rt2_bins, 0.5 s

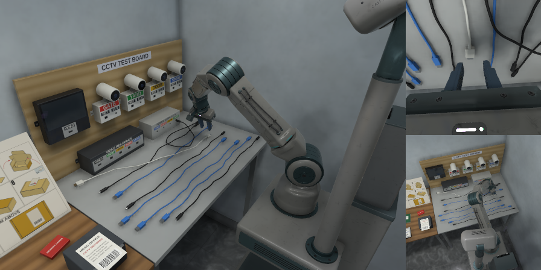R 588 -201 67, 4 -38 -92, 100 7 1, 35. Base. Camera -84 785 717, 49 -71 -51, -81 -59 3

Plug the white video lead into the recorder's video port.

0 127 127 123 125 128 124 175 128 128 128
